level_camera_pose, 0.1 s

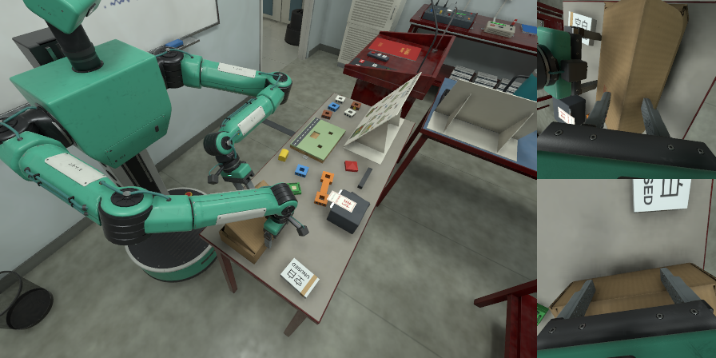R 55 768 374, 0 100 0, -58 0 -82, 101. L -45 682 471, 43 85 -30, -70 52 48, 48. Base. Camera 826, 2 78 62, 100 -3 0
R514692343500600500442500418101 L489671368543585470430552548048 B500500500

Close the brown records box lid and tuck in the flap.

R514692344500600500443500418101 L490675367544585470430553548048
